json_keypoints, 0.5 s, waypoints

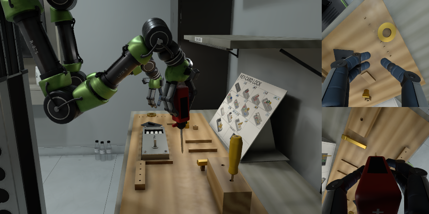R 544 -265 236, 7 0 -100, -82 -57 -6, 36, tips 0 -24 144, 12 30 146, -12 27 147. L 489 317 96, 0 1 -100, 66 75 0, 21, tips 0 20 145, 12 -19 146, -12 -19 146. Base. Camera 439 -1056 465, 5 96 -27, 100 -5 0
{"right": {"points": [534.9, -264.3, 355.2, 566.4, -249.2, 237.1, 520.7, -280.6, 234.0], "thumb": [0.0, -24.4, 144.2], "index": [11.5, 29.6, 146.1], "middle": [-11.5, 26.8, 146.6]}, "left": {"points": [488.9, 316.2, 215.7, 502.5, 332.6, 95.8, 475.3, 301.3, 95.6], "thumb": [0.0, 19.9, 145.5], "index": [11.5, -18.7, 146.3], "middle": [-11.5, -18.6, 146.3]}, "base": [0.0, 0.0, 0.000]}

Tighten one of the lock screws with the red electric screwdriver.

{"right": {"points": [474.0, -208.7, 349.2, 491.5, -193.0, 229.8, 466.2, -225.2, 228.8], "thumb": [0.0, 9.6, 128.2], "index": [11.5, -1.3, 135.1], "middle": [-11.5, -6.2, 133.5]}, "left": {"points": [488.6, 316.3, 215.8, 502.2, 332.7, 95.9, 475.1, 301.4, 95.7], "thumb": [0.0, 20.2, 145.6], "index": [11.5, -18.6, 146.7], "middle": [-11.5, -18.5, 146.7]}, "base": [0.0, 0.1, 0.001]}
